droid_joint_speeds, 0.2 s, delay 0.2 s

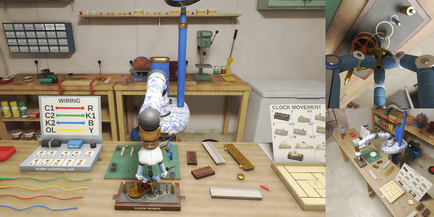R joints -4 61 -8 46 7 74 -13, 693 5 108, 1 -1 -100, 98 19 0, 9, tips 0 -14 132, 10 6 132, -10 5 133. Torso joints 579. Base. Camera 1315 72 651, -93 -3 -38, -3 100 0

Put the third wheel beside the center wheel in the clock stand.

[-0.01, 0.06, 0.01, 0.08, 0.00, -0.14, 0.00, 1.00, 0.000, 0.000, 0.000, 0.000, 0.000, 0.000, 0.000, 0.000, 0.000, 0.000, 0.000, 0.000, 0.00]
